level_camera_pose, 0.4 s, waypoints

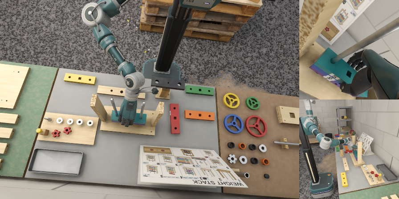R -21 825 203, -14 99 -4, -7 -5 -100, 51, tips 15 14 124, 22 80 126, 4 80 126, -13 80 122, -28 76 109. Base. Camera 933, 10 93 34, 99 -10 0
R495706301486599496493495400051t500500500i500500500m500500500r500500500l500500500 B500500500

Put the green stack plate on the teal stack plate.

R495706301485599497493496400058t500495500i499504500m500503500r500504500l500510500
